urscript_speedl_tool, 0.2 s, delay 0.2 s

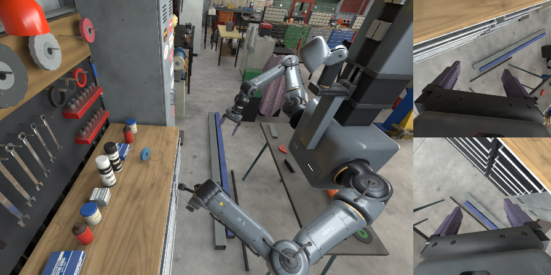R 197 760 1012, -31 92 -25, -80 -11 60, 94. L 17 808 523, -15 87 47, 52 -34 78, 94. Base. Camera 989, 5 64 77, 100 -9 0

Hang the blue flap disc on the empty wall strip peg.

speedl(in_tool([0.000, 0.000, 0.000, 0.00, 0.00, 0.00]), a=5) # right
rq_move(0) # right
speedl(in_tool([0.000, 0.000, 0.000, 0.00, 0.00, 0.00]), a=5) # left
rq_move(0) # left
set_base([-0.063, -0.101, 0.42])
